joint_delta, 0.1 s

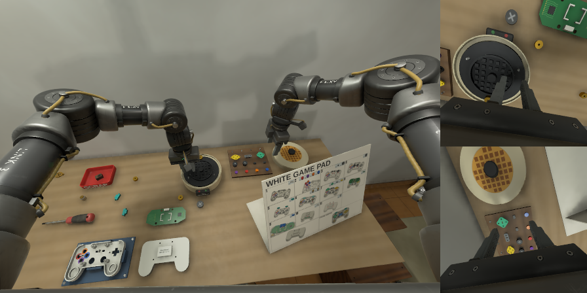R joints 98 20 -123 74 -63 14 49, 636 -257 134, 0 0 -100, -99 -11 0, 64. L joints 87 16 -106 89 -72 -4 -11, 550 113 99, 1 0 -100, -11 99 0, 30. Torso joints 801. Base. Camera 155 -27 698, 65 0 -76, -1 -100 -2

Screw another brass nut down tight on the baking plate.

R497500499497502500498500 L501535483600509470826500 T503 B500500500
